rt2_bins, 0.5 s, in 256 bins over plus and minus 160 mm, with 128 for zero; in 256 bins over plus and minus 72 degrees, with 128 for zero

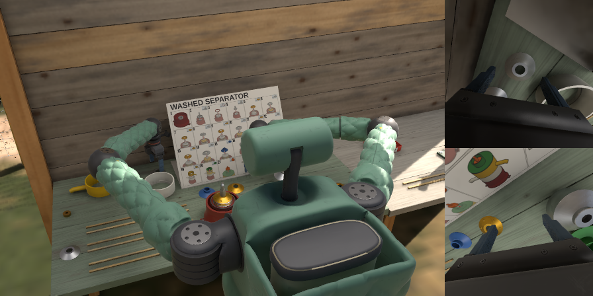R 772 -223 86, 1 1 -100, -30 -95 -1, 94. L 1020 202 53, 0 0 -100, -97 -26 0, 94. Base. Camera -657 407 1199, 80 -26 -54, -32 -95 -2

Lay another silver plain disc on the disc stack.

0 128 128 128 128 128 128 36 127 127 97 128 128 128 37 128 128 128
